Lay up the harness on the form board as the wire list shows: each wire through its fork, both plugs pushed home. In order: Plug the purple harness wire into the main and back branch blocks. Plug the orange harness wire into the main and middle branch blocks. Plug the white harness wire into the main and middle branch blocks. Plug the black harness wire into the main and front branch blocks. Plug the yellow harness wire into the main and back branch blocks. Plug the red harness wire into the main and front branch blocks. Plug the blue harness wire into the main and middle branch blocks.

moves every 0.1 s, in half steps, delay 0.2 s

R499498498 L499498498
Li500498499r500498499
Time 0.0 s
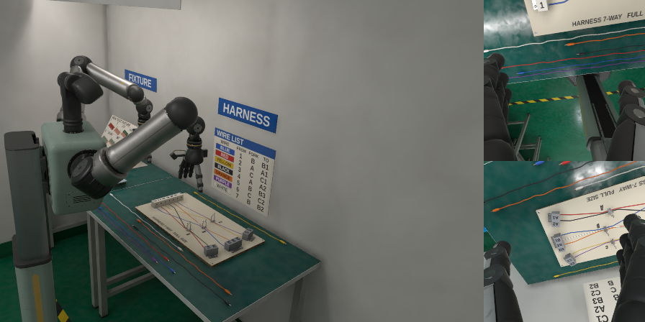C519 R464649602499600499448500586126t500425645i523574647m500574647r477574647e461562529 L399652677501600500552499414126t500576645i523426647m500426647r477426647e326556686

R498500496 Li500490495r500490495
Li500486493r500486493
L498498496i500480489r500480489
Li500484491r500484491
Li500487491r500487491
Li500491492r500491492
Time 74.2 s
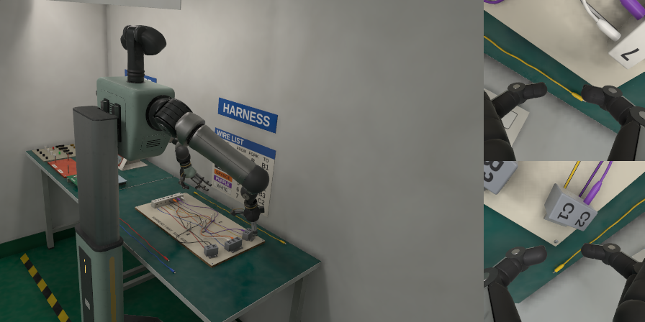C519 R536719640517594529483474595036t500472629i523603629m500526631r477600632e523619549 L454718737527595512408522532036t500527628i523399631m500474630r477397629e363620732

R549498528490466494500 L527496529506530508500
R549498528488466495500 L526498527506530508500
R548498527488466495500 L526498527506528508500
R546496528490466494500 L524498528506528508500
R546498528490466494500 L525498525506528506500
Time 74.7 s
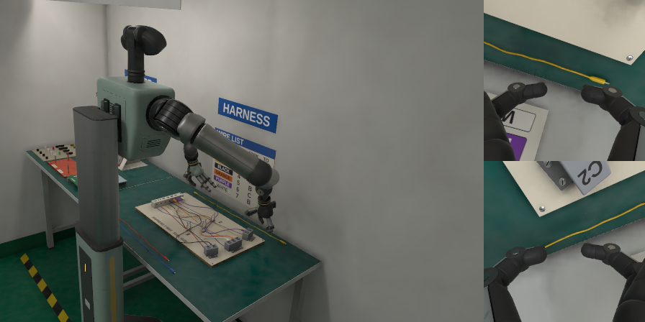C519 R550719648513596524452485586036t500472629i523603629m500526631r477600632e526618562 L461718745523597510419513558036t500527628i523399631m500474630r477397629e374618733

R546500528488466495500 L524500524506528506500
R543504525491470496500 L522506525506526506500
R532516517494478497500 L517518518505520504500
R518526509495486496500 L507526510504512503500
R506518503 L502518504
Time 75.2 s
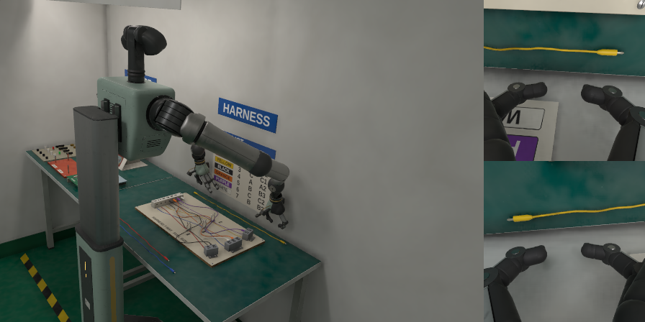C519 R563720656511598519428495569036t500472629i523603629m500526631r477600632e527616579 L468720752519598510436505577036t500527628i523399631m500474630r477397629e386616732

R500504500499498498500 L499506498500502500500
R496498497 L498498496
hold
hold
hold
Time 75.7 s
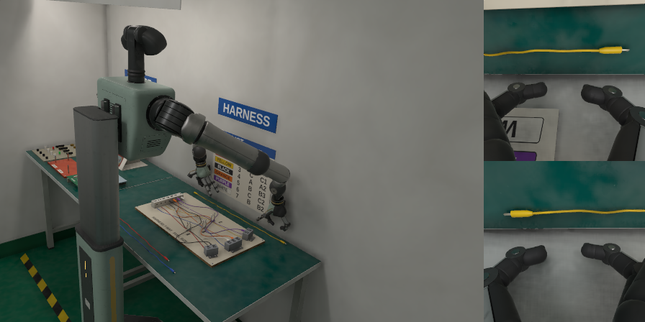C519 R564724656511598518424497565036t500472629i523603629m500526631r477600632e526617585 L469723753519598510440504580036t500527628i523399631m500474630r477397629e390617731

R500522500 L497522499
R500544500501500502500 L496546502
R497554499 L496558502
R498548501 L499550503503498501500
R497540499 L495542498
R494528494500502500500 L494528497500500500500
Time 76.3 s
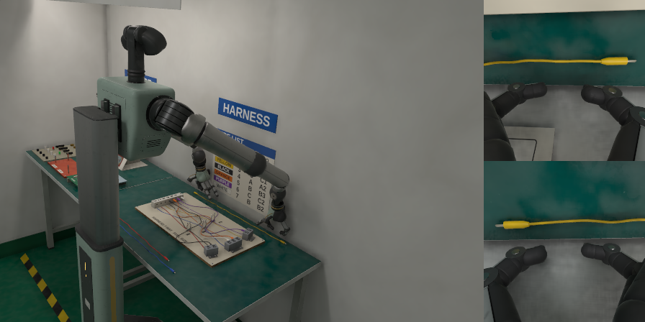C519 R565732657510598518424496565036t500472629i523603629m500526631r477600632e522620591 L469731754519598509440504580036t500527628i523399631m500474630r477397629e394621727

R485510485498502505500 L486512487493498508500
R473506474496500509500 L476508476488498515500t500501501
R468506469495502512500t500500502 L473506471485496519500t500501502m500500501
R467506468496502514500 L473502474486494516500i500498498
R464504467494502514500t500499503 L480484483491490509500t500502503
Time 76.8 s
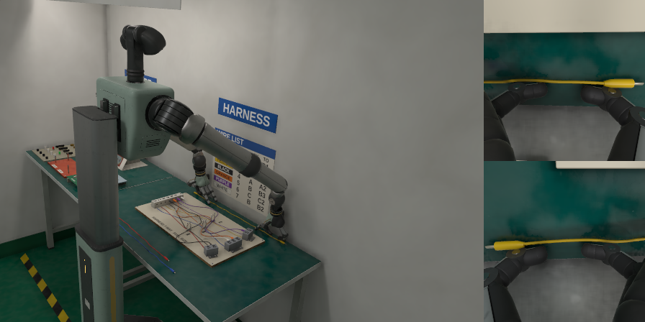C519 R563737655508598517425495566035t500473627i523603629m500526630r477600632e519623594 L466738752513599506438503579034t500526627i523399630m500474630r477397629e400624723

R461504464494502514500 L488466495496482505500m500499501
R464504467496502514500 L488460507496474500500t500501501
R468502469496502514500t500497504 L481470510495468498500
R481484481497510508500 L478478514495466496500t500500499e473494517
R495466491497520504500t500496504e514484484 L480482513495466496500e474492516
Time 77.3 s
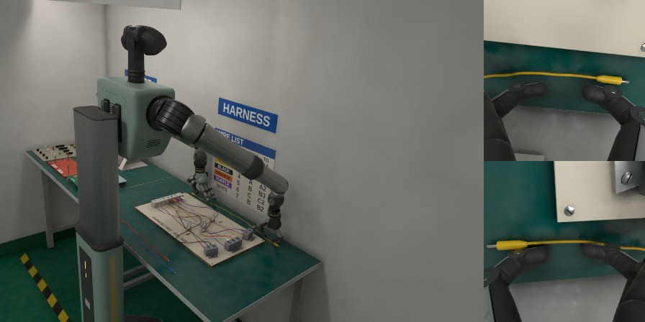C519 R555737648497599512427490567034t500474627i523603629m500526631r477600632e521623589 L462733750505600500428504569036t500528630i523399631m500474631r477397629e400622725

R506464494498528501500t500498501e512482489 L478482514495466496500
R508474489498532501500t500500499 L477482512495466496500
R505484484496536500500t500501498 L477484512494468497500
R506488481496536500500 L481486510496474497500
R505490484496536500500 L488492507497484499500
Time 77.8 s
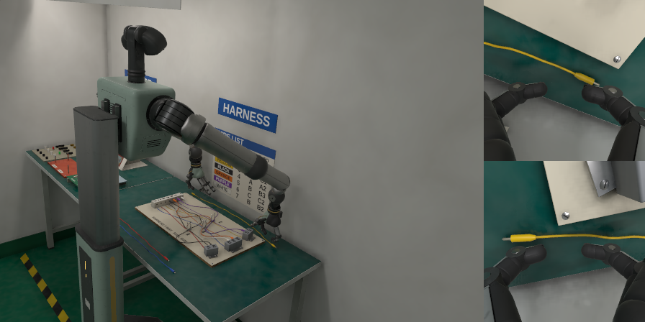C519 R555731645496599510441489580037t500471631i523603629m500526631r477600632e524620583 L457728754509600497410510542036t500528629i523399631m500474631r477397629e390620729

R507490483496536500500
R507488483496536500500
R507490483496536500500
R507490483496536500500
R506490486496534500500
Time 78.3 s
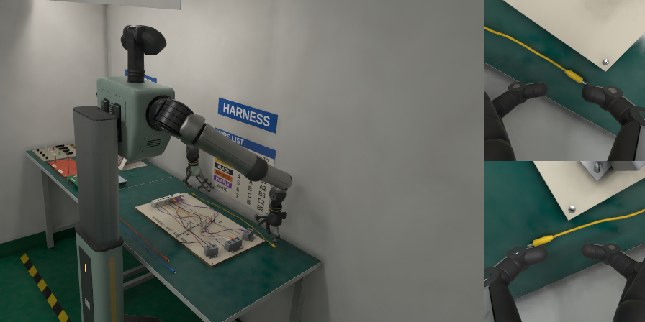C519 R557729640498600507472493596036t500472629i523603629m500526631r477600632e524621580 L454726755511599496405511530036t500528629i523399631m500474631r477397629e387620730

R504490486495532498500
R504492486497528499500
R503494492497516499500
hold
R497498499500500500500
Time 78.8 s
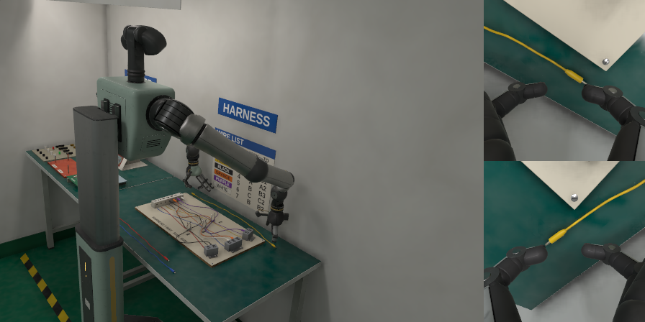C519 R559727637500600503503497600036t500472629i523603629m500526631r477600632e524621578 L454726755511599496406512531036t500528629i523399631m500474631r477398629e387620730

R499498498
R497502499t500501500m500499500r500503498 L500502500
R494522501t500502499i500498501m500496499r500502498 L500522500504500507500
R490542503500498500500t500501500i500499500m500499500r500502498 L502542499506504515500
R493546504 L503544496506504515500
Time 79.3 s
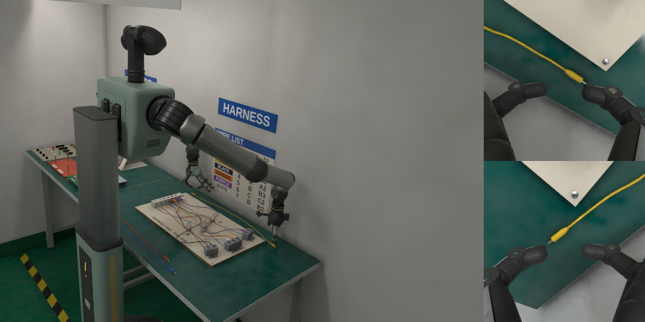C519 R559727636500600502505498600036t500472629i523603629m500526631r477600631e524621579 L454727755511599496406512531036t500528629i523399631m500474631r477397629e387620730

R496538500i500501499r500501499 L500536496505502509500
R496526497i500500501 L496528497
R495516498 L495518496
R496508497i500500501 L496508497
L496508497
